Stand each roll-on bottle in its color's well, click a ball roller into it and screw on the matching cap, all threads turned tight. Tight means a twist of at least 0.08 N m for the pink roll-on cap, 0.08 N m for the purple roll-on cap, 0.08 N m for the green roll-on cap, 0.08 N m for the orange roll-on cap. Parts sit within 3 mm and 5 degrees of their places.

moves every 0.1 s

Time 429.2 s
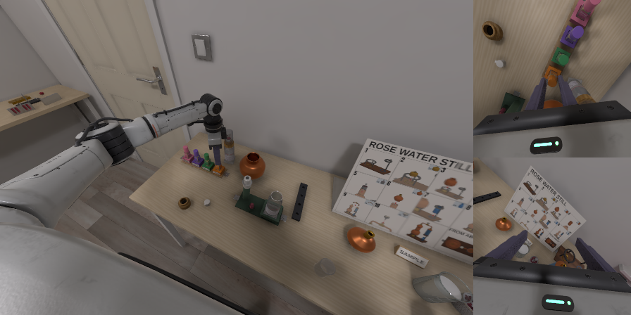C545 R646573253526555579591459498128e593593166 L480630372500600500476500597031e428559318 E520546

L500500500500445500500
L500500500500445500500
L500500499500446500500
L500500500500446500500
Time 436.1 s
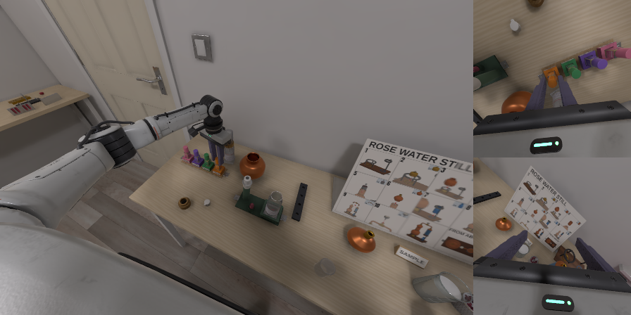C545 R646573253526555579591459498128e593593166 L480632372500600500417500556031e428561318 E520546

L500499500500445500500
L501500499500445500500
L501500500500446500500
L500500500500446500500
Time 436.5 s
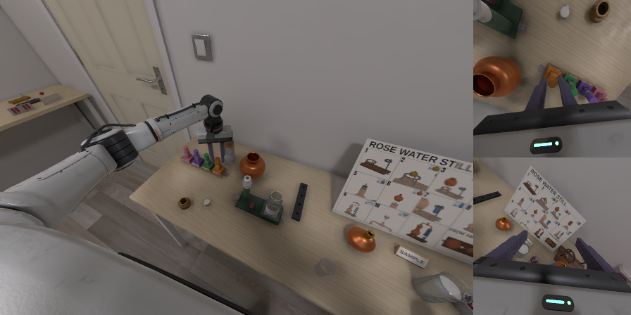C545 R646573253526555579591459498128e593593166 L480631372500600500401500487031e429563317 E520546

L499500500500448500500e500502499
L500501500500455500500
L500500500500473500500
hold
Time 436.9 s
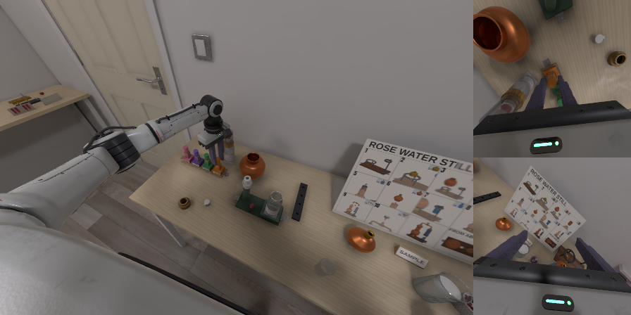C545 R646573253526555579591459498128e593593166 L480632372500600500435500424031e430564316 E520546

hold
L500500501500500500484
hold
hold
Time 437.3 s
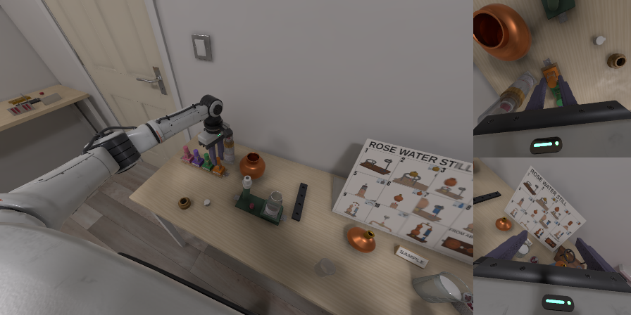C545 R646573253526555579591459498128e593593166 L480631372500600500436500423031e430564317 E520546

hold
hold
hold
hold
hold
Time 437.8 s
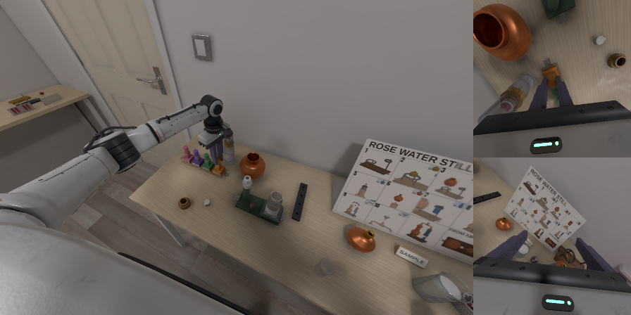C545 R646573253526555579591459498128e593593166 L480631372500600500436500423022e430564317 E520546

L500500499500503500500
L500500499500520500491
L500500500500538500500
L500500500500549500500
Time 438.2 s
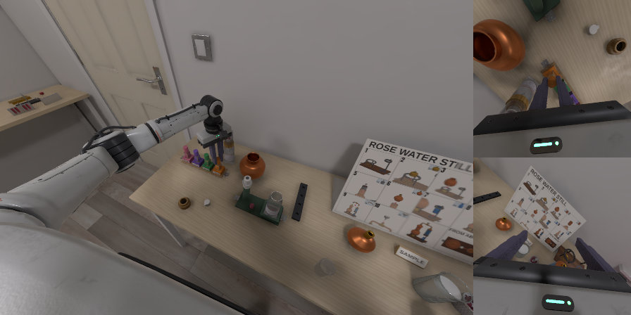C545 R646573253526555579591459498128e593593166 L480631372500600500421500438021e429564317 E520546

L500500499499553500500
L500500500499554500500e498492502
L500500500500554500500
L500500500500555500500
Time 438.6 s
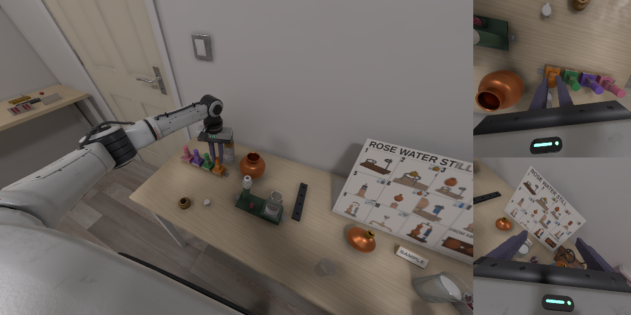C545 R646573253526555579591459498128e593593166 L480631372500600500403500523021e428561317 E520546

L501500499500555500500
L501500499500555500500
L501500500499555500500
L501500500499554499500e500494502
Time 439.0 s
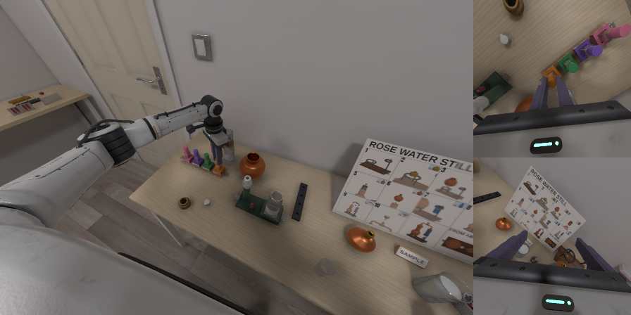C545 R646573253526555579591459498128e593593166 L480632372499600500453500588021e429560318 E520546

L501500500500554499500
L501500500500555499500
L501500500500555500500
L501500499500555500500
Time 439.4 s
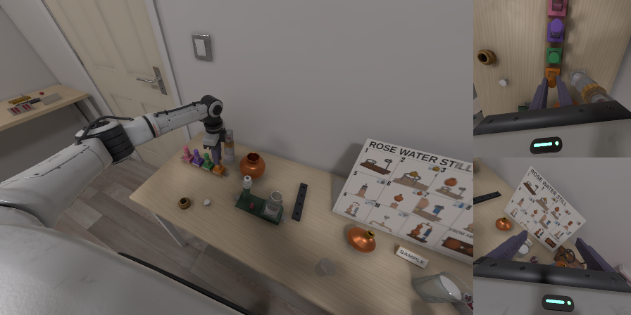C545 R646573253526555579591459498128e593593166 L480632372499600500533500594021e428558318 E520546

L501501499500555499500
L501501499499554499500e499496501
L501501499499554499500
L501501499499555500500
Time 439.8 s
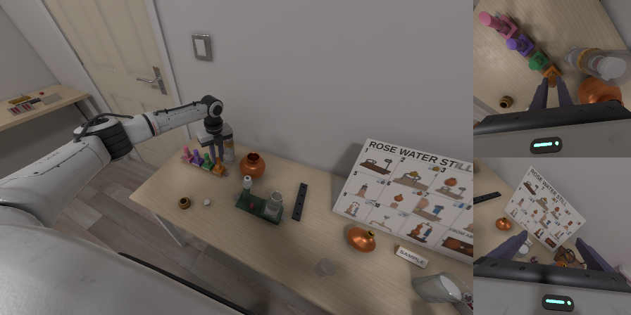C545 R646573253526555579591459498128e593593166 L480632372499600500587500549021e428557319 E520546

L500501499499555500500
L500501500500552499500e498495501
L500501500500546499500
L501501500500529500500
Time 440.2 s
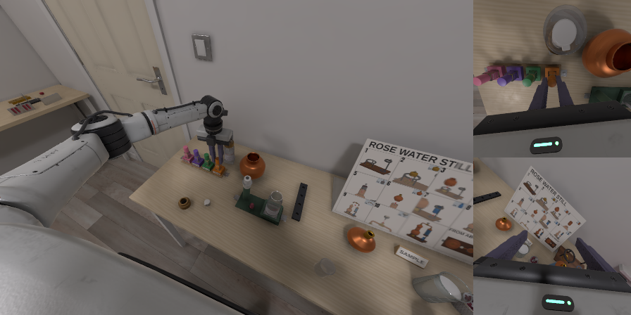C545 R646573253526555579591459498128e593593166 L480632372500600500596500473022e428555319 E520546

hold
hold
hold
L500500500500500500500
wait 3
L500500500500500500515
hold
hold
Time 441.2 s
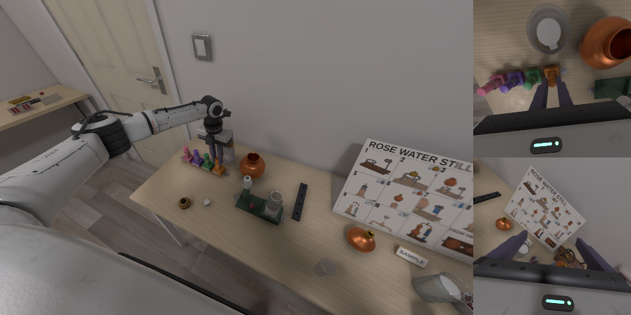C545 R646573253526555579591459498128e593593166 L479632372499600500590501457021e428555319 E520546

hold
hold
hold
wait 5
L500500501500501499500
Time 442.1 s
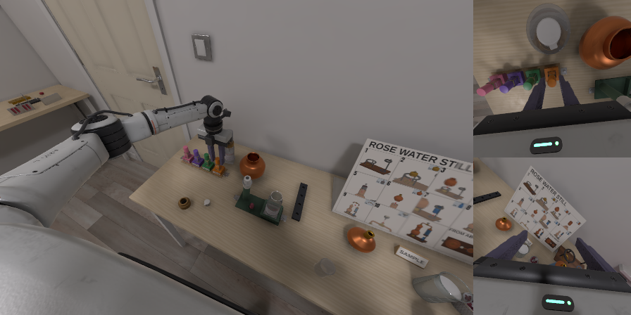C545 R646573253526555579591459498128e593593166 L479632372499600500590501457036e428555319 E520546

hold
L500500500500500500500
hold
L500499500
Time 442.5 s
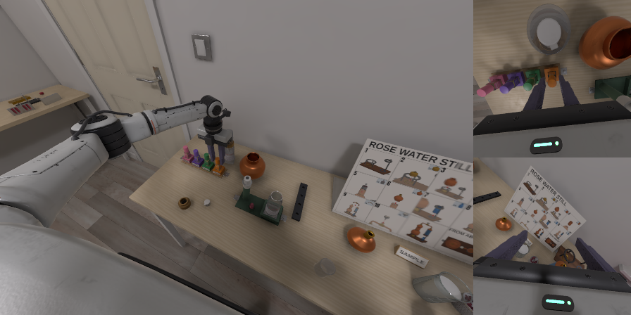C545 R646573253526555579591459498128e593593166 L479632372500600500590500457036e427555319 E520546

L500494499502500500500
L501488498504499500500
L501486497506497499500
L500487496509496499500
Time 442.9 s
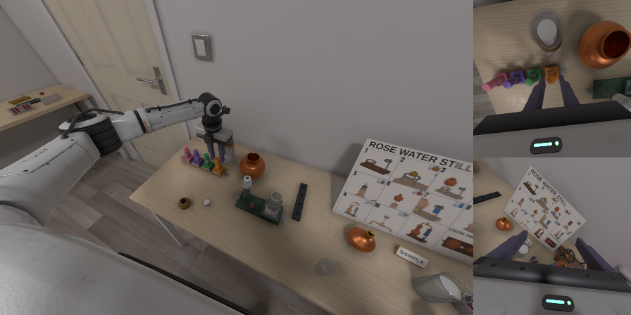C545 R646573253526555579591459498128e593593166 L480627371500600508591503459036e423554318 E520546

L499487494512495498500
L499487493514495497500
L499487492515495497500
L500488492515494497500
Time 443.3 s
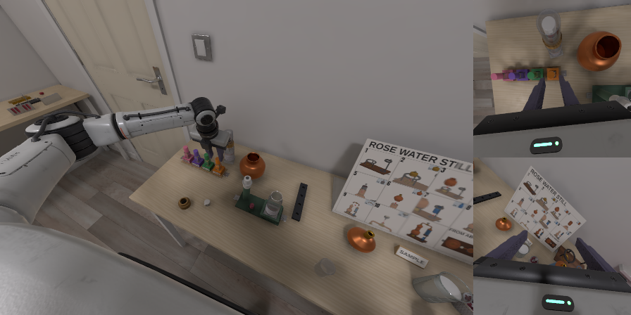C545 R646573253526555579591459498128e593593166 L479621368503595530594507468036e412553314 E520546

L499489492515494496500
L499489492515495496500
L499489492515495496500
L500489493515495495500
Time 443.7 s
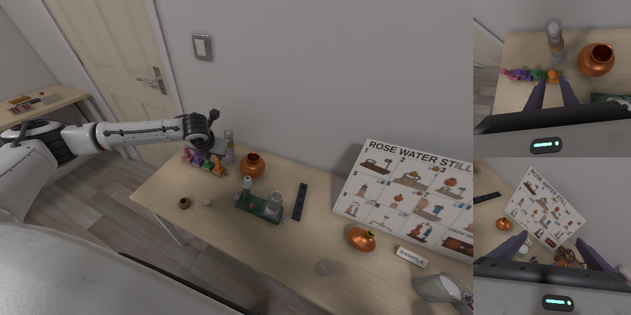C545 R646573253526555579591459498128e593593166 L479616365505585552597508478036e404553310 E520546

L499490493515495495500
L499490493515495495500
L499491492515495494500
L499491493515496494500
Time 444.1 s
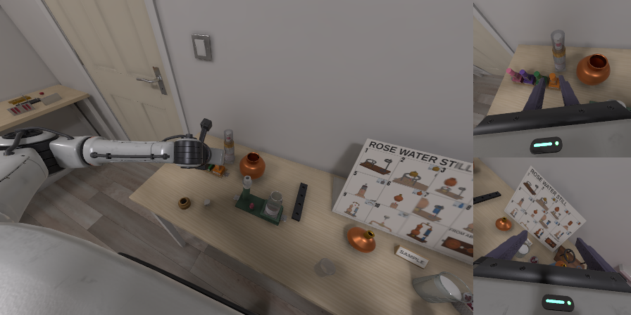C545 R646573253526555579591459498128e593593166 L479612362507572569599504485036e400556307 E520546

L499492495512497496500
L500494496509498497500
L500497498505499498500
hold
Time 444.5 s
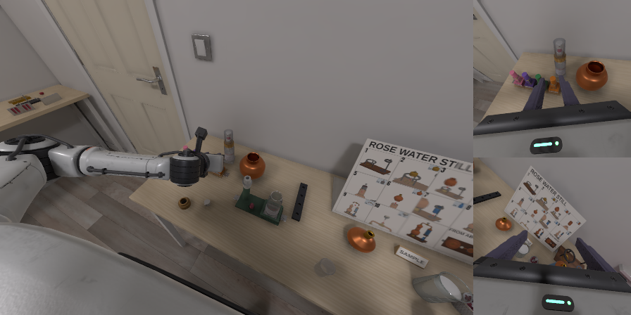C545 R646573253526555579591459498128e593593166 L479609360509562578599500489036e398559305 E520546

hold
hold
hold
hold
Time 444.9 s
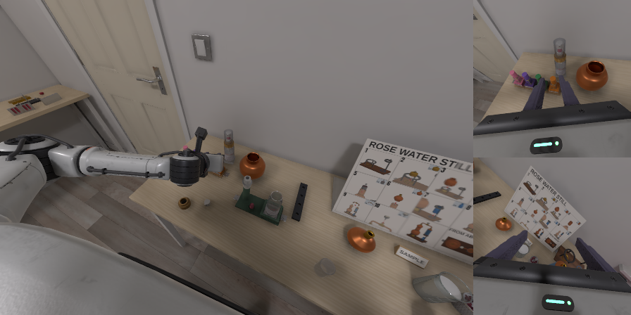C545 R646573253526555579591459498128e593593166 L478609360509562578599500489036e398559305 E520546

hold
hold
hold
hold
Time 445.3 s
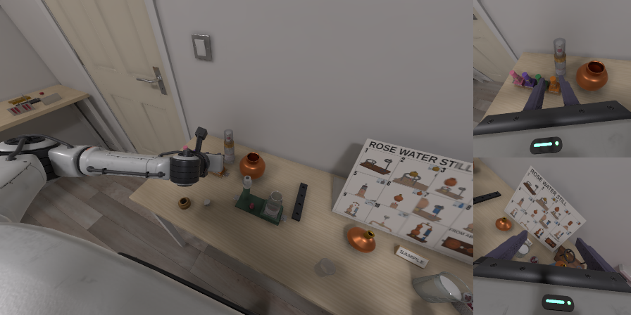C545 R646573253526555579591459498128e593593166 L478609360509562578599500489036e398559305 E520546

done
